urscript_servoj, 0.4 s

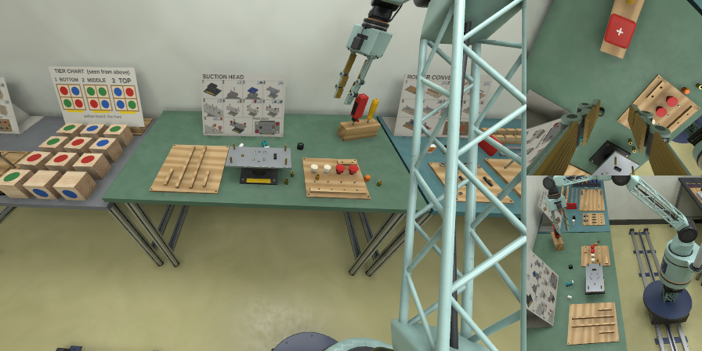R joints 9 49 57 10 83 -130, 956 -84 248, -13 20 -97, -88 -48 2, 54. Torso joints 52. Camera 60 214 674, 69 3 -72, 5 -100 0
servoj([0.1559, 0.8538, 1.0011, 0.1813, 1.4551, -2.2627])
rq_move(177)
set_torso([0.052])

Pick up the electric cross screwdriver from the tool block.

servoj([0.2197, 0.9590, 0.7245, 0.1336, 1.5476, -2.1408])
rq_move(168)
